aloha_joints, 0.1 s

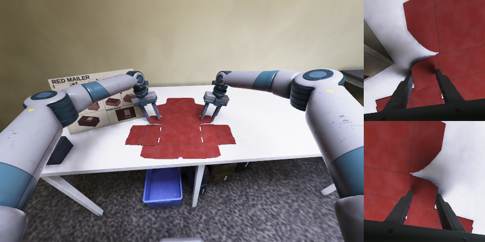R joints 97 24 -115 63 117 -67 32, 763 -173 26, 0 22 -98, -2 -98 -22, 56. L joints 87 24 -92 60 100 -78 34, 769 158 26, 0 -22 -98, -1 -98 22, 56. Torso joints 541. Base. Head -1 41. Camera 142 -2 545, 75 -2 -66, -2 -100 0
[1.526, 0.423, -1.612, 1.051, 1.745, -1.370, 0.593, 0.44, 1.700, 0.427, -1.999, 1.100, 2.041, -1.170, 0.565, 0.44, 0.541, 0.000, 0.000, 0.000, -0.022, 0.711]

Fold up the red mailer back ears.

[1.547, 0.398, -1.600, 1.050, 1.753, -1.391, 0.616, 0.43, 1.720, 0.401, -1.985, 1.096, 2.051, -1.190, 0.587, 0.43, 0.541, 0.000, 0.000, 0.000, -0.022, 0.711]
